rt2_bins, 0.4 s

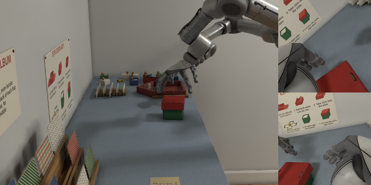R 568 -178 137, 10 76 -64, 99 -14 0, 95, tips 10 -4 134, 25 107 136, 6 107 136, -12 107 131. L 622 -28 123, 1 1 -100, -99 13 -1, 104, tips 8 16 130, 24 -114 134, 7 -118 132, -11 -119 128. Base. Camera 744 1726 591, 2 -97 -26, -100 -1 -3

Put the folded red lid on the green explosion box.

0 128 128 128 128 128 128 21 128 128 128 128 128 128 128 128 128 128 128 128 96 187 151 128 128 128 0 128 128 128 128 128 128 128 128 128 128 128 128 128 128 128
